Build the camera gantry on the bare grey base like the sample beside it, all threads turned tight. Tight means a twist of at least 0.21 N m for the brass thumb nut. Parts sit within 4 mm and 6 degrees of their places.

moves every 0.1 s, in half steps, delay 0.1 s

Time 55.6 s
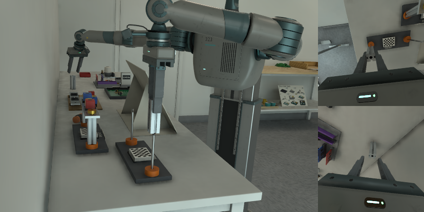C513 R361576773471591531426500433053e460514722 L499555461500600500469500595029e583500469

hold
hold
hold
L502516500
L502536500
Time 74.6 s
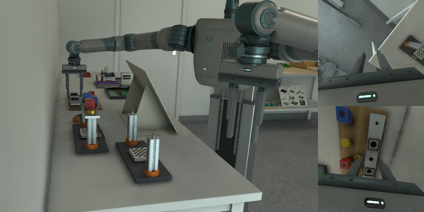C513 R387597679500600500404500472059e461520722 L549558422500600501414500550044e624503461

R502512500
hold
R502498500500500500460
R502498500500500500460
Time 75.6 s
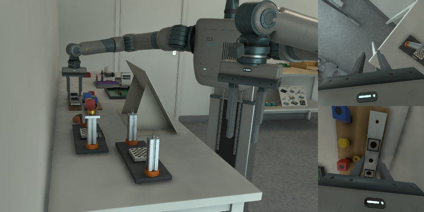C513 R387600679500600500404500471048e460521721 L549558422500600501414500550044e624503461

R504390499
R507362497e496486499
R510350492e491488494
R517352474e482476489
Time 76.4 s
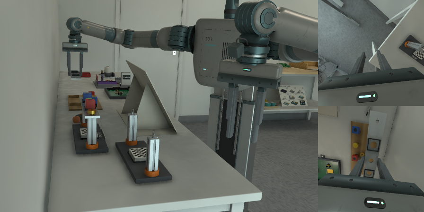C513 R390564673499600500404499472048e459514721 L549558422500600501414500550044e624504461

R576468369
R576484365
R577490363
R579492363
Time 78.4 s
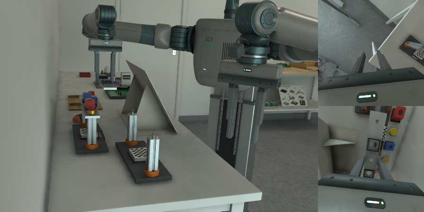C513 R446556570499600501405500470048e420501646 L549558422500600501414500550044e624503461

R578492365e514482336
R578492365e524482338
R576492365
R576494365
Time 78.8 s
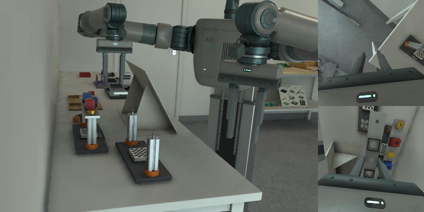C513 R460555546500600501405500470048e421498620 L549558422500600501414500550044e624503461

R576494365498498500500
R576494365
R576494365
R576496367
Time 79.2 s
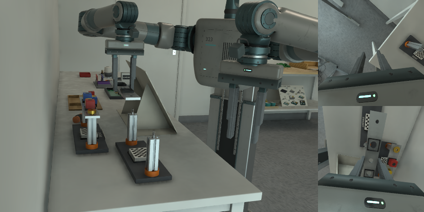C513 R472554524500600501405500469048e428497596 L550558422500600501414500550044e625503461

R574502369
R571518374
R563534385e577514396
R547554415
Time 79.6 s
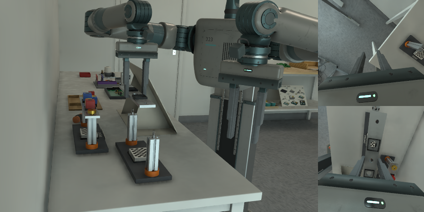C513 R483555503500600501405500469048e440497575 L550558422500600501414500550044e625503461

R530562444
R515554474
R504536490
R500520500
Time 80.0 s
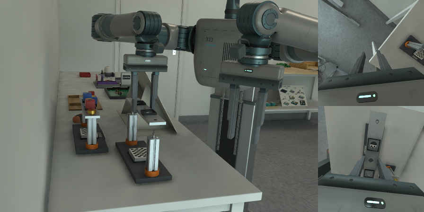C513 R490564491500600501405500469048e448501565 L550558421500600501414500550044e625503461

R500510502
R500504502
hold
hold
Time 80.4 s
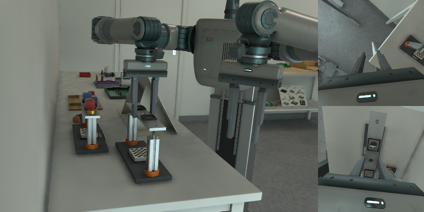C513 R490567491500600500405500469048e448503565 L550558422500600501414500550044e625503461

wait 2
R499496504
R499496506
R497496508
hold
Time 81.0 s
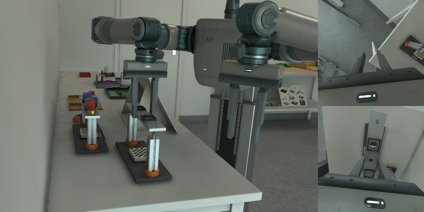C513 R490567491500600500405500469048e448503565 L550558421500600501414500550044e625503461

hold
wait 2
R499498504
R497502504
R497506504
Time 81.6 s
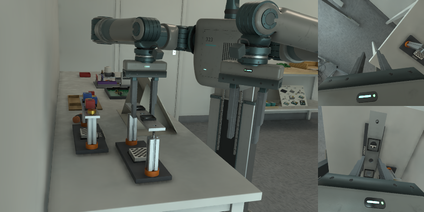C513 R490568491500600500405500469048e447503565 L550558421500600501414500550044e625503461

R498510502
R498510502
R500512502
R499512504
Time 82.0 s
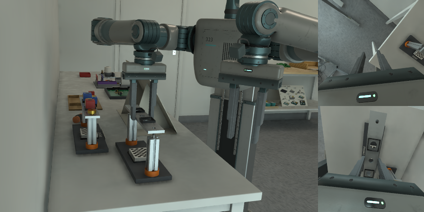C513 R489569491500600500405500469048e447504565 L550558422500600501414500550044e625503461

R501512504
R499512504
R499512504
R499512504
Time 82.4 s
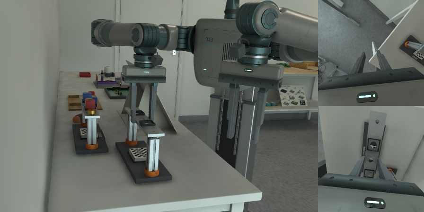C513 R489572491500600500405500469048e447505565 L550558422500600501414500550044e625503461

R499510504
R499514504
hold
R500498502
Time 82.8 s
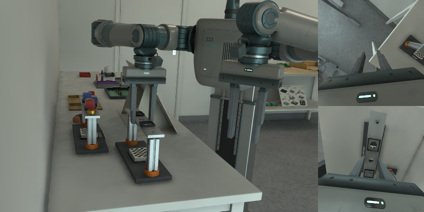C513 R489572491499600500405500469048e447506565 L550558422500600501414500550044e625503461

hold
hold
hold
hold
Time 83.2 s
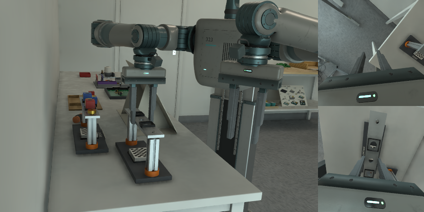C513 R489573491500600500405500469048e447506565 L550559421500600501414500550044e624503461

hold
R501494504
R501498504
R499504504
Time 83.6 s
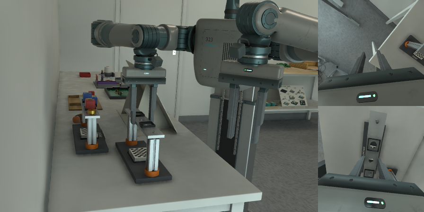C513 R489573491500600500405500469048e447506565 L550558422500600501414500550044e625503461

R499508504
R500508502
R500508502
R500508502
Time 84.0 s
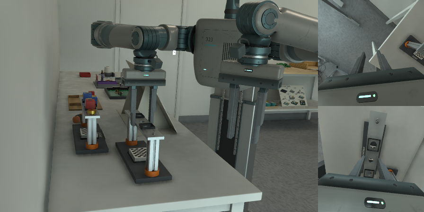C513 R489574491500600500405500469048e447507565 L550558421500600501414500550044e625503461

R501508504
hold
R499510504
hold
hold
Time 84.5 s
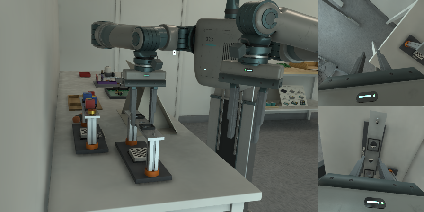C513 R489574491499600500405500469048e447507565 L550558422500600501414500550044e625503461

R500498502
hold
hold
hold
R499496504
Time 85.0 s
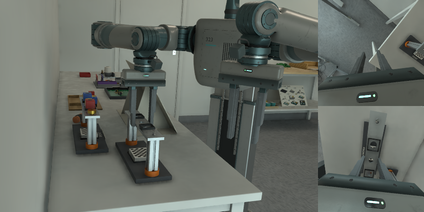C513 R489574491500600500405500469048e447507565 L550558421500600501414500550044e624503461

hold
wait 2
R500498502500500500514
hold
hold
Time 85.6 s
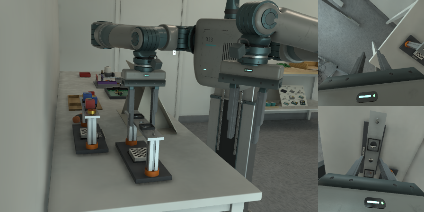C513 R489574491500600500405500469062e447507565 L550558422500600501414500550044e625503461

hold
R501498504
R501486504
R501468506
R496440511
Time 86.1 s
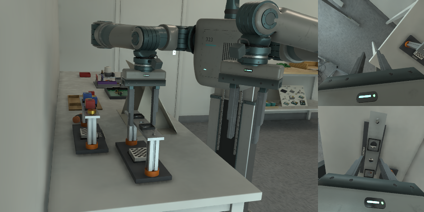C513 R489574491500600500405500469062e447507565 L550558421500600501414500550044e625503461

R490416521500498500485
R480416547
R467430575
R454458604500498500500
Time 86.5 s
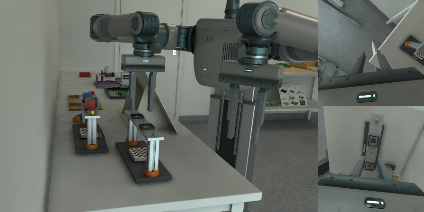C513 R487562495500600500405500468047e445501567 L550558421500600501414499550044e625503461

R444482622500496498500
R441500632500494498500
R440512638500492498500
R441516638502490500500
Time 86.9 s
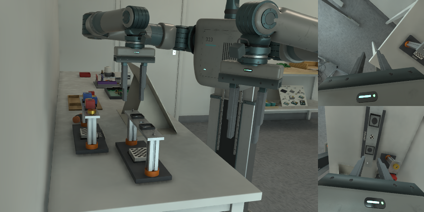C513 R479559513500600499406500466047e435499582 L550558422500600501414500550044e625503461

R441520638502490500500
R441520638502490500500
R440522638502490500500e458514639
R439520640502488498500
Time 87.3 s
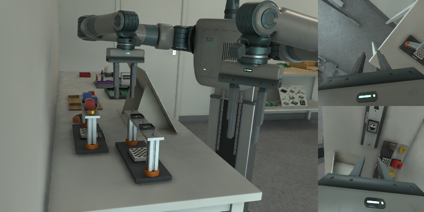C513 R469562534500600499408500461047e425502603 L550558422500600501414500550044e625503461

R440520638502488498500
R441520638502488498500
R442520636502490500500
R442520636500490500500
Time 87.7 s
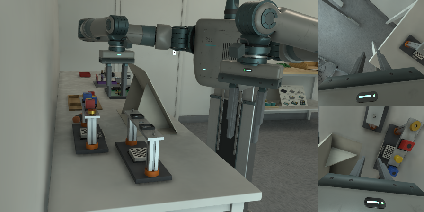C513 R459566555500600500411500455047e420504627 L550558422500600501414500550044e624503461

R442518636500490500500
R442520636502488500500
R441520638502488500500
R442520636502488500500
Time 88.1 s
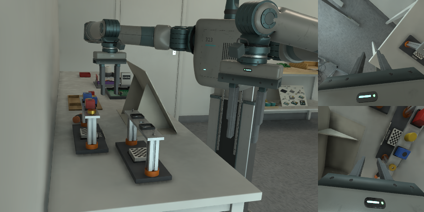C513 R450569576500600499414500450047e420507654 L549558422500600501414500550044e624503461

R440518636502490500500
R440518636500490500500
R442518636500490500500
R442518636500490502500
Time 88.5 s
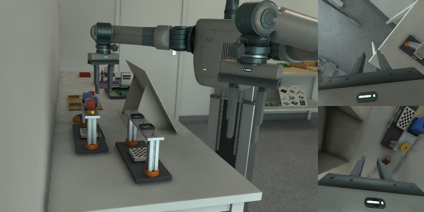C513 R440572598501600500417501445047e427508679 L549558422500600501414500550044e624503461

R442518636502490502500
R442518636502488502500e579496615
R442518636502488500500e581498605
R442520636502488500500e581500597
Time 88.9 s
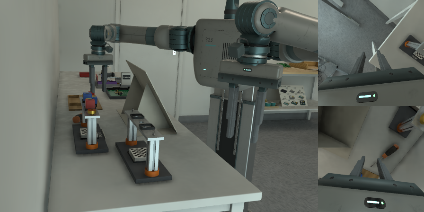C513 R430576619500600500420500440047e440508701 L549558422500600501414500550044e624503461

R442520636500490500500e581502585
R442520636500490500500
R442520636500490502500
R442518636502488502500
